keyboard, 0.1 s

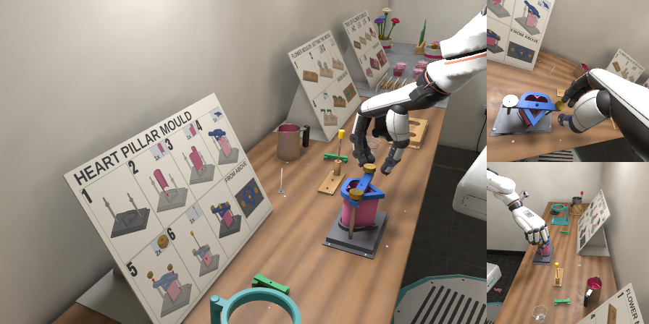R 287 424 824, 0 100 0, -60 -1 80, 29, tips 22 41 177, 34 92 178, 9 91 178, -14 57 94, -31 56 85. Base. Camera 560, 0 46 89, 100 0 0

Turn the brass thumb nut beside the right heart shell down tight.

> a5 x10
